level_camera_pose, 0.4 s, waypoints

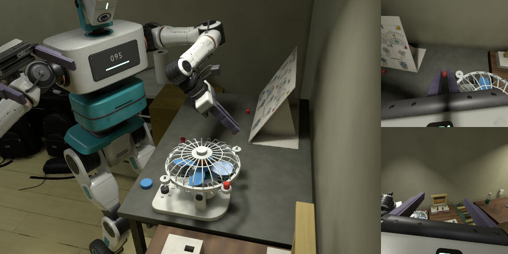R -326 272 634, 86 15 -50, -51 14 -85, 128. L 105 564 856, 62 78 1, 2 0 -100, 16. Base. Camera 773, -3 54 84, 100 6 0
R418568408586515450449514415128 L526641464562578501502500400016 B500500500

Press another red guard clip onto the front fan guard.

L527642453562578501502500400000
